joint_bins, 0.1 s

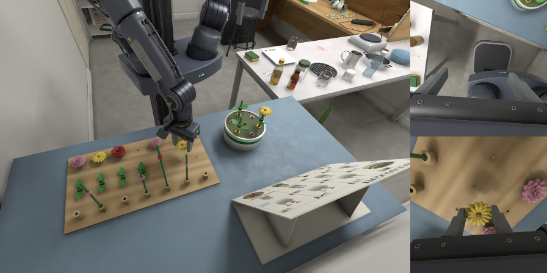R joints 6 41 2 99 -32 42 84, 483 -239 61, 0 0 -100, -90 -44 0, 45. L joints -32 -8 -6 110 -19 87 28, 296 192 351, 0 0 -100, 0 -100 0, 110. Torso joints 574. Camera 863 -456 632, -49 41 -76, 59 81 6

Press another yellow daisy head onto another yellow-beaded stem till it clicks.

119 126 130 127 130 134 132 82 128 128 128 128 128 128 128 255 128
